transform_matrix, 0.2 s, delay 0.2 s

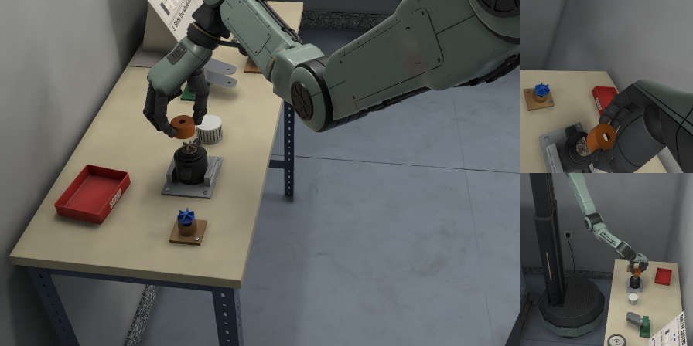R 530 -436 979, 0 -1 -100, 83 56 0, 38, tips 18 27 148, 30 84 150, 8 84 150, -13 51 68. Camera 253 468 1657, 10 -74 -66, -99 -11 -3
matrix: -0.563 0.826 0.001 0.530 0.826 0.563 -0.006 -0.436 -0.005 -0.002 -1.000 0.979; gripper: 0.038; thumb: 0.018 0.027 0.148; index: 0.030 0.084 0.150; middle: 0.008 0.084 0.150; ring: -0.013 0.051 0.068

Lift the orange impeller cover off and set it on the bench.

matrix: -0.304 0.953 -0.002 0.589 0.953 0.304 -0.003 -0.457 -0.003 -0.002 -1.000 0.984; gripper: 0.024; thumb: 0.020 0.050 0.142; index: 0.029 0.072 0.147; middle: 0.008 0.072 0.146; ring: -0.013 0.051 0.067
